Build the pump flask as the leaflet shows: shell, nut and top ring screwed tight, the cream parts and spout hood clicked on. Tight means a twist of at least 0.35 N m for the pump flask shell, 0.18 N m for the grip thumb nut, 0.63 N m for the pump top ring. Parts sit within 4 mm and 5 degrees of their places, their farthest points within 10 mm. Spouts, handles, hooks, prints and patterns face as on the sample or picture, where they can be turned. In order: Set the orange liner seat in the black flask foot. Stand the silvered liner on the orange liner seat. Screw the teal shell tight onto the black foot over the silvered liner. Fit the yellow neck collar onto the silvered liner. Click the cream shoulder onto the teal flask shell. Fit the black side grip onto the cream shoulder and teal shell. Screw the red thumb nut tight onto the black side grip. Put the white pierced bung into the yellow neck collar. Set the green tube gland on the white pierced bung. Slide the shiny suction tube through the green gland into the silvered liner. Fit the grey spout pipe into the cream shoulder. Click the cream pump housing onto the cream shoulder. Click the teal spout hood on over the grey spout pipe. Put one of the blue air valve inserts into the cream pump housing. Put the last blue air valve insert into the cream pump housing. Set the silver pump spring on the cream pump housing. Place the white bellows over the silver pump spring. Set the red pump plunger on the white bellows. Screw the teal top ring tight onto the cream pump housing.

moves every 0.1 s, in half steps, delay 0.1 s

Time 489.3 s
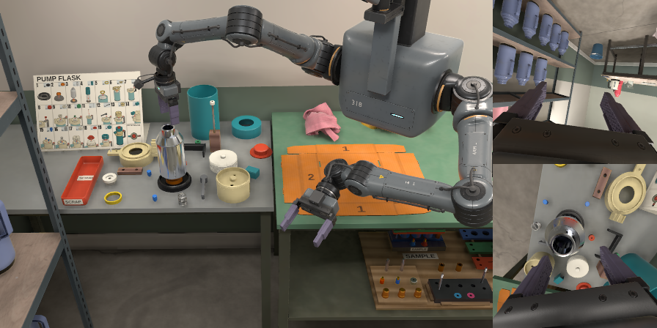C535 R428721646500600500452500588084e492630610 L524740509442539428578500437094e627703495

R529502608e479496542
R529508608
R529512606
R529516606
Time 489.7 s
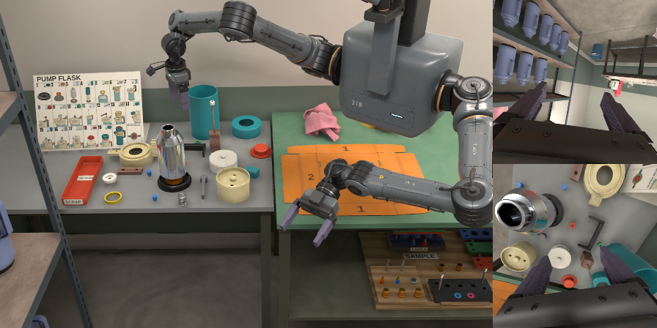C535 R435722670500600500452500588084e486631619 L524740509442539428578500437094e627703495

R529518606
R529518606
R529520606
R529520604
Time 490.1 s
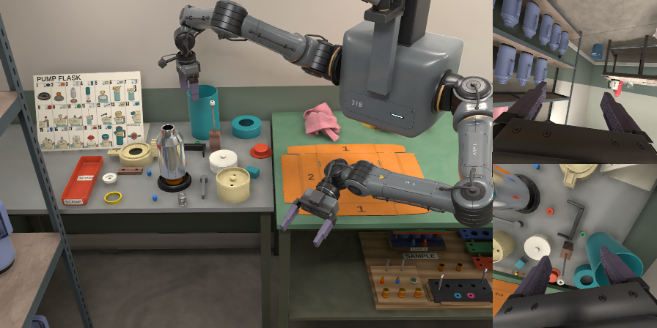C535 R441726694500600500452500588084e479634634 L524740509442539428578500437094e627703495

R528520602
R525518590
R521516575
R513512554
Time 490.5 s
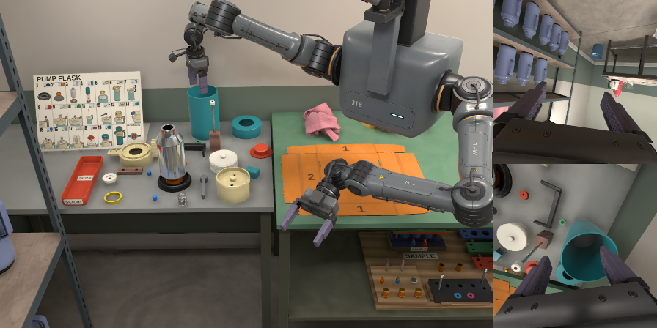C535 R447730714500600500452500588084e475639649 L524740509442539428578500437094e627703495

R510506535
R504502517
hold
hold
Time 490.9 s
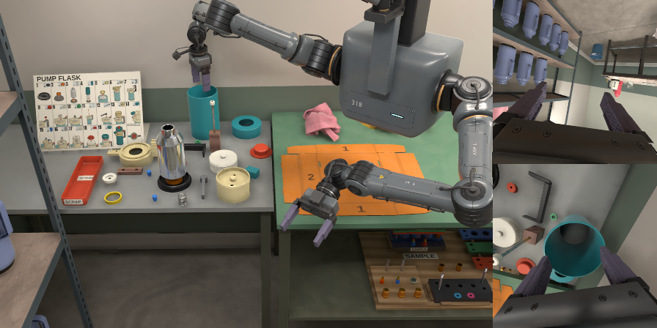C535 R448731719500600500452500588084e475640653 L525740509442539428578500438094e627703495

R502516498e500500504
R502530500
R502532498
R500526500
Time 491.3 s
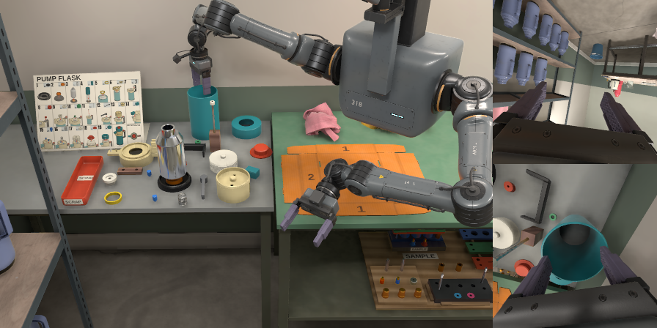C535 R449736719500600500452500588084e474641654 L525740509442539428578500438094e627703495

R498516500
hold
R500500500
hold
R500500500500500500510
hold
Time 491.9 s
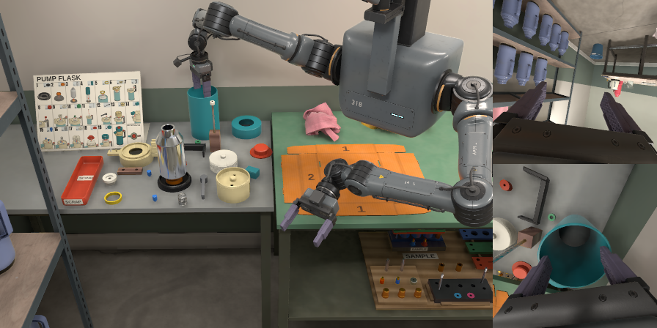C535 R448738719500600500452500588084e474642654 L524740509442539428578500438094e627703495

hold
hold
hold
hold
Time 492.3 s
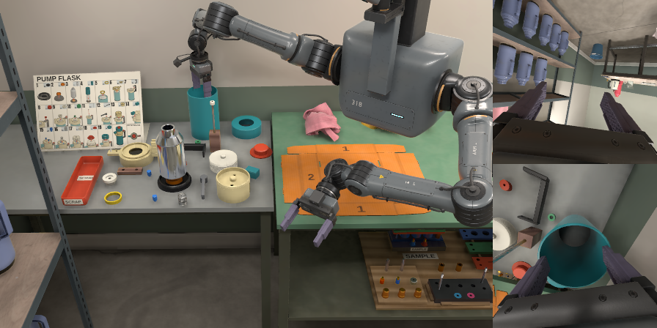C535 R448738719500600500452500588092e474642654 L524740509442539428578500438094e627703495

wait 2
R498484498
R495466495
R482446486
R471430474
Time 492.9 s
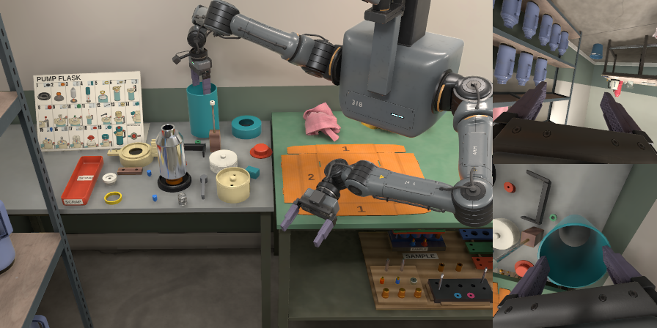C535 R447732717500600500452500588092e475639652 L525740509442539428578500437094e627703495

R460416465e526450485
R455408460e539434493
R453404460
R453404456
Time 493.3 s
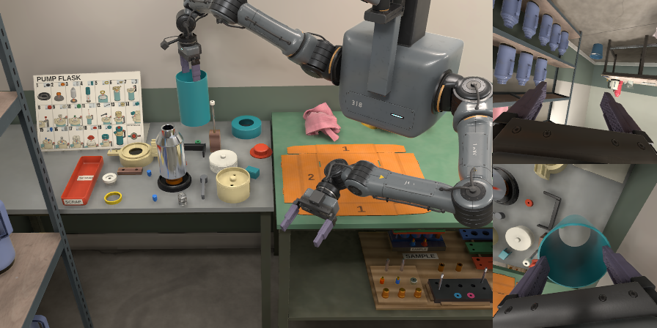C535 R437712709500600500452500588092e482627650 L525740509442539428578500437094e627703495

R454408450e541446507
R456410446e544446516
R459412440e538456515
R460416435e533466514
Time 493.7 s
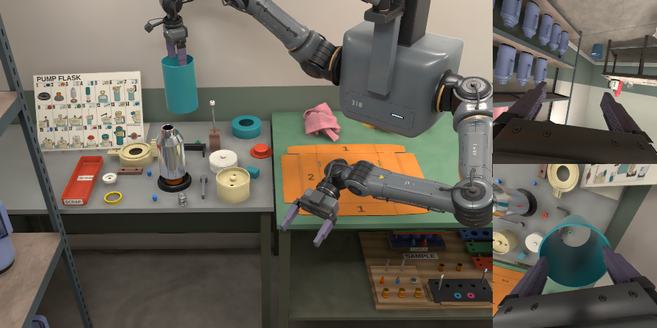C535 R428692697501600500453500588092e491616652 L525740509442539428578500437094e627703495

R465420425e527474511
R472428418e526476505
R479440407
R487454398
